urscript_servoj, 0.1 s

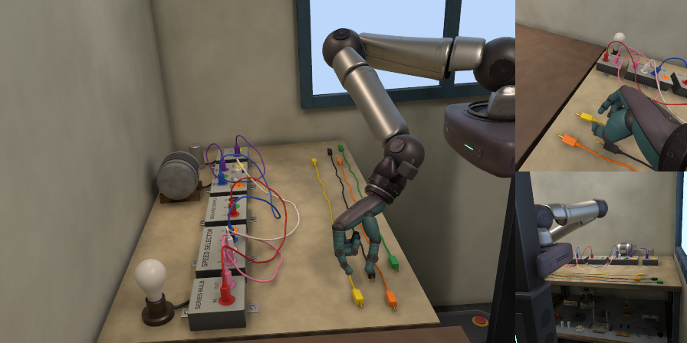R joints 28 85 61 126 24 -57 -42, 426 255 50, 0 47 -88, 100 0 0, 12, tips 15 28 124, 15 65 125, 7 44 75, -10 40 66, -21 39 60. Torso joints 716. Base. Camera 600 985 580, 0 -92 -40, -100 3 -8
servoj([0.4878, 1.4774, 1.0595, 2.2062, 0.4212, -0.9895, -0.7415])
rq_move(224)
set_thumb([0.015, 0.028, 0.124])
set_index([0.015, 0.065, 0.125])
set_middle([0.007, 0.044, 0.075])
set_ring([-0.010, 0.040, 0.066])
set_little([-0.021, 0.039, 0.060])
set_torso([0.716])
set_base([0.000, 0.000, 0.0000])

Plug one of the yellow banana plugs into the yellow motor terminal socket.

servoj([0.4988, 1.5136, 1.0529, 2.1913, 0.3691, -0.9653, -0.7251])
rq_move(225)
set_thumb([0.016, 0.028, 0.124])
set_middle([0.006, 0.044, 0.075])
set_base([0.000, 0.000, -0.0001])
